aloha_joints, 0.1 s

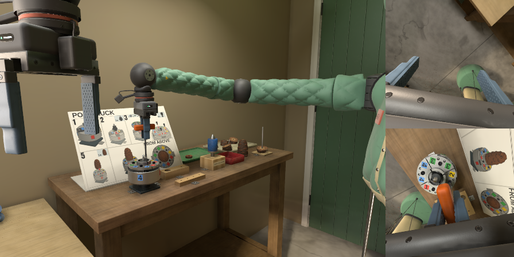R joints 90 21 -82 81 -91 97 -167, 882 6 183, 0 0 -100, 72 -69 0, 15. L joints -23 122 20 100 118 -79 20, 705 566 294, 0 0 -100, 0 -100 0, 110. Torso joints 635. Base. Camera 447 827 350, 30 -94 -16, -95 -30 -1
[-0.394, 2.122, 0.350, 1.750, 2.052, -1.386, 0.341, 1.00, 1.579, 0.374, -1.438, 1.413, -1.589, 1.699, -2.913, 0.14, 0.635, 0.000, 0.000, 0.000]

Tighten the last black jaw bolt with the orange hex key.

[-0.394, 2.122, 0.350, 1.751, 2.052, -1.386, 0.341, 1.00, 1.575, 0.373, -1.440, 1.413, -1.592, 1.696, -2.882, 0.05, 0.635, 0.000, 0.000, 0.000]
